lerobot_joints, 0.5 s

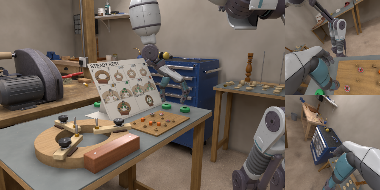R joints 113 22 -60 113 67 -115 78, 599 53 573, 0 0 -100, 100 0 0, 119, tips 21 -14 152, 30 130 154, 6 130 155. L joints -13 128 -51 131 13 27 0, 161 460 90, 0 1 -100, 17 99 1, 69, tips 21 -13 153, 34 -103 155, 9 -103 154. Torso joints 518. Base. Camera -887 663 373, 97 -5 -24, -5 -100 0
{"right_j1.pos": 112.6, "right_j2.pos": 21.5, "right_j3.pos": -60.3, "right_j4.pos": 112.8, "right_j5.pos": 66.7, "right_j6.pos": -115.1, "right_j7.pos": 78.1, "right_grip.pos": 100, "right_thumb_x.pos": 21.3, "right_thumb_y.pos": -13.6, "right_thumb_z.pos": 151.9, "right_index_x.pos": 30.0, "right_index_y.pos": 129.6, "right_index_z.pos": 153.6, "right_middle_x.pos": 5.7, "right_middle_y.pos": 130.3, "right_middle_z.pos": 154.5, "left_j1.pos": -12.6, "left_j2.pos": 128.3, "left_j3.pos": -51.1, "left_j4.pos": 131.3, "left_j5.pos": 13.3, "left_j6.pos": 27.3, "left_j7.pos": 0.1, "left_grip.pos": 58, "left_thumb_x.pos": 21.2, "left_thumb_y.pos": -13.3, "left_thumb_z.pos": 153.4, "left_index_x.pos": 33.5, "left_index_y.pos": -103.1, "left_index_z.pos": 154.9, "left_middle_x.pos": 9.1, "left_middle_y.pos": -103.1, "left_middle_z.pos": 154.3, "t1.pos": 517.7, "forward.pos": 0.0, "left.pos": 0.0, "turn_left.pos": 0.0}

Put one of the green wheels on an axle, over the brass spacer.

{"right_j1.pos": 112.5, "right_j2.pos": 21.5, "right_j3.pos": -60.3, "right_j4.pos": 112.9, "right_j5.pos": 66.7, "right_j6.pos": -115.1, "right_j7.pos": 78.2, "right_grip.pos": 100, "right_thumb_x.pos": 21.2, "right_thumb_y.pos": -13.5, "right_thumb_z.pos": 151.9, "right_index_x.pos": 30.0, "right_index_y.pos": 129.5, "right_index_z.pos": 153.6, "right_middle_x.pos": 5.7, "right_middle_y.pos": 130.2, "right_middle_z.pos": 154.5, "left_j1.pos": -21.4, "left_j2.pos": 127.8, "left_j3.pos": -33.5, "left_j4.pos": 133.7, "left_j5.pos": 15.2, "left_j6.pos": 19.6, "left_j7.pos": 8.6, "left_grip.pos": 58, "left_thumb_x.pos": 21.3, "left_thumb_y.pos": -13.6, "left_thumb_z.pos": 153.4, "left_index_x.pos": 33.5, "left_index_y.pos": -102.9, "left_index_z.pos": 154.9, "left_middle_x.pos": 9.1, "left_middle_y.pos": -103.0, "left_middle_z.pos": 154.3, "t1.pos": 517.8, "forward.pos": 0.0, "left.pos": 0.0, "turn_left.pos": 0.0}
